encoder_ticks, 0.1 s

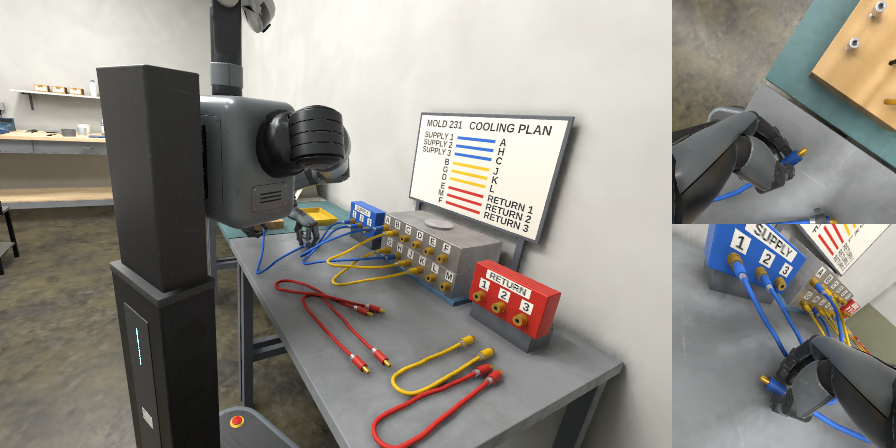R joints 81 -10 -89 42 -116 105 -35, 463 120 839, 1 -5 -100, 25 -97 6, 25, tips 17 26 124, 25 68 124, 6 67 125, -13 41 66. L joints 85 104 -126 129 -105 28 0, 374 259 875, 62 -55 -57, 42 -38 82, 9, tips 17 -36 122, 25 -62 125, 6 -60 124, -14 -43 56. Torso joints 685. Base. Camera -394 -630 1279, 77 56 -30, 61 -79 8
2968,1929,1034,2528,730,3239,1655,25,17,26,124,25,68,124,6,67,125,-13,41,66,3013,3235,609,3520,851,2370,2052,9,17,-36,122,25,-62,125,6,-60,124,-14,-43,56,685,0,0,2048

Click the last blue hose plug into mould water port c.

2948,1921,1046,2511,702,3236,1646,25,17,26,123,25,67,124,6,68,125,-13,41,66,3013,3232,610,3517,856,2370,2049,0,21,-67,108,23,-43,118,6,-44,117,-13,-43,57,685,0,0,2048
